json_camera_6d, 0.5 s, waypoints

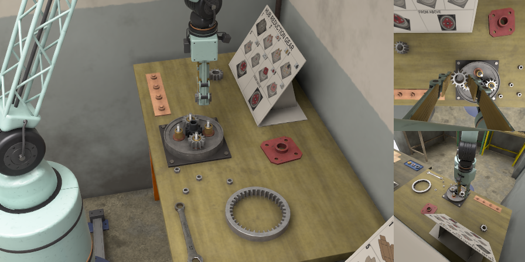R 21 -129 1684, 1 75 67, 7 66 -74, 55. Camera 1938, -1 -76 -65
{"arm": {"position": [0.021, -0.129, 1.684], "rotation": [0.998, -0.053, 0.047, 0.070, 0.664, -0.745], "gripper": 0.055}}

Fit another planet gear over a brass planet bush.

{"arm": {"position": [0.037, -0.058, 1.637], "rotation": [0.979, -0.143, 0.142, 0.201, 0.634, -0.747], "gripper": 0.051}}
